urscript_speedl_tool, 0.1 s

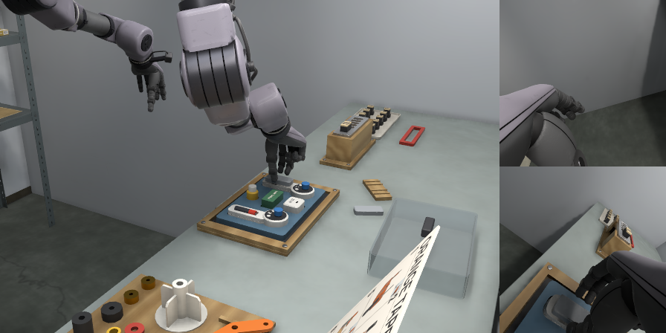R 76 508 1138, 0 100 0, 48 0 88, 33, tips 15 23 124, 23 71 125, 5 71 125, -11 40 66, -27 38 59. L -262 435 1457, 0 100 0, -7 0 -100, 96, tips 15 12 123, 26 -105 124, 5 -106 125, -16 -106 122, -40 -102 103. Base. Camera 569, 1 40 92, 100 -1 0

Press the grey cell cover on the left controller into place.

speedl(in_tool([-0.011, 0.061, -0.017, 0.00, 0.00, 0.00]), a=5) # right
rq_move(169) # right
set_thumb([0.000, 0.000, 0.000]) # right
set_index([0.000, 0.000, 0.000]) # right
set_middle([0.000, 0.000, 0.000]) # right
set_ring([0.000, 0.000, 0.000]) # right
set_little([0.000, 0.000, 0.000]) # right
speedl(in_tool([0.000, 0.000, 0.000, 0.00, 0.00, 0.00]), a=5) # left
rq_move(0) # left
set_thumb([0.000, 0.000, 0.000]) # left
set_index([0.000, 0.000, 0.000]) # left
set_middle([0.000, 0.000, 0.000]) # left
set_ring([0.000, 0.000, 0.000]) # left
set_little([0.000, 0.000, 0.000]) # left
set_base([0.000, 0.000, 0.00])
